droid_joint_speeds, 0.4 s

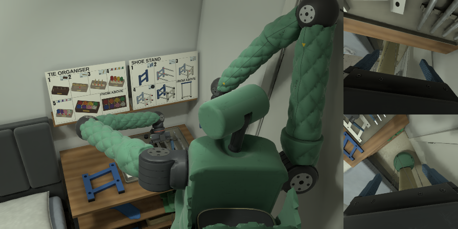R joints 166 -1 -146 139 -14 29 -135, 444 -15 581, 0 0 -100, 0 -100 0, 110. L joints 67 40 -97 85 110 -85 61, 677 188 148, -60 -22 -77, 34 -94 0, 110. Torso joints 933. Base. Camera -689 285 1579, 77 -7 -64, -3 -100 7

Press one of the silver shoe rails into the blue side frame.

[0.00, 0.00, 0.00, 0.00, 0.00, 0.00, 0.00, 0.00, -0.10, -0.19, 0.03, -0.41, 0.02, -0.04, -0.21, 0.41, 0.000, 0.000, 0.000, 0.000]
